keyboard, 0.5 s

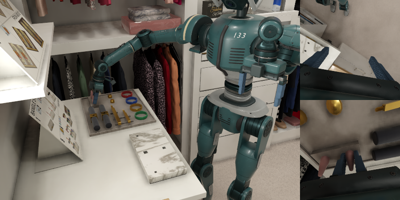R -345 671 1325, -28 95 -10, 33 -1 -94, 22. L 330 375 736, 0 100 0, 64 0 -76, 110. Base. Camera 710, -2 46 89, 100 4 0

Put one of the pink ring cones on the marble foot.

R> r24 x22
